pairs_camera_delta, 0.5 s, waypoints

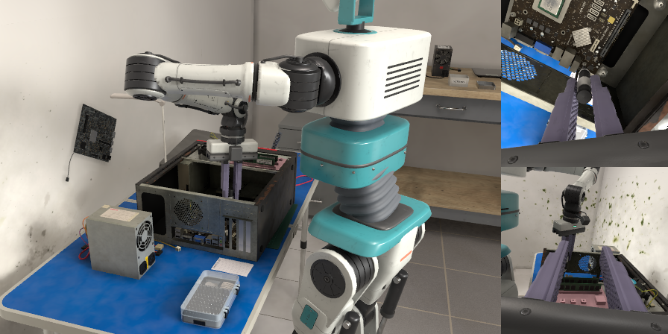R 117 -244 1631, -49 32 -81, -87 -19 45, 42. L -55 90 1332, -5 96 27, 96 -4 29, 17. Base. Camera 739, 1 -93 -38

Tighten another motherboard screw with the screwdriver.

R: position x=+0 y=+1 z=+0 | L: position x=+0 y=+1 z=-1 rotation rx=+3.0 ry=-58.5 rz=-16.5 grip=-17 | base forward=+0 left=+0 turn_left=+0.0
